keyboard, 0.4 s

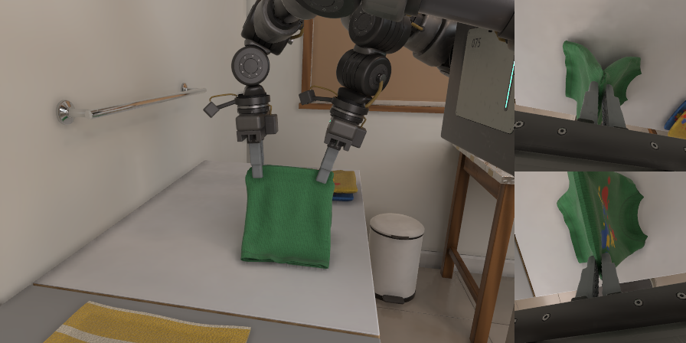R 132 220 717, -29 96 6, 20 0 98, 7. L 3 220 745, 8 100 -1, 21 -1 98, 8. Camera 384, 0 29 96, 100 -1 0

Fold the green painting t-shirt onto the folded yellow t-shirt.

R> d1 r24 w2 i1 x2 L> d1 r24 w1 i1 x3
